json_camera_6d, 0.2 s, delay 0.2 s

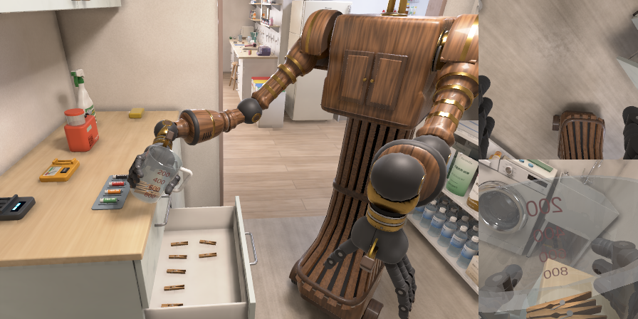R -233 66 818, 3 67 -74, -84 -39 -38, 70, tips 0 -46 144, 23 41 146, 0 42 146, -23 44 147. L 245 235 586, -2 89 46, -77 -30 56, 126, tips 0 76 145, 23 -74 147, 0 -74 147, -23 -74 147. Camera 922, 2 -89 -46
{"right": {"position": [-0.233, 0.066, 0.818], "rotation": [0.541, -0.632, -0.555, -0.841, -0.386, -0.380], "gripper": 0.070, "thumb": [0.000, -0.046, 0.144], "index": [0.023, 0.041, 0.146], "middle": [0.000, 0.042, 0.146], "ring": [-0.023, 0.044, 0.147]}, "left": {"position": [0.245, 0.235, 0.586], "rotation": [-0.633, 0.344, -0.693, -0.774, -0.299, 0.558], "gripper": 0.126, "thumb": [0.000, 0.076, 0.145], "index": [0.023, -0.074, 0.147], "middle": [0.000, -0.074, 0.147], "ring": [-0.023, -0.074, 0.147]}}

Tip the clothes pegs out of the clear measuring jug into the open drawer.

{"right": {"position": [-0.276, 0.021, 0.902], "rotation": [0.416, -0.709, -0.570, -0.906, -0.376, -0.193], "gripper": 0.055, "thumb": [0.000, -0.026, 0.143], "index": [0.023, 0.031, 0.145], "middle": [0.000, 0.033, 0.145], "ring": [-0.023, 0.033, 0.146]}, "left": {"position": [0.245, 0.234, 0.586], "rotation": [-0.633, 0.343, -0.694, -0.774, -0.299, 0.558], "gripper": 0.126, "thumb": [0.000, 0.075, 0.145], "index": [0.023, -0.074, 0.147], "middle": [0.000, -0.074, 0.147], "ring": [-0.023, -0.074, 0.147]}}
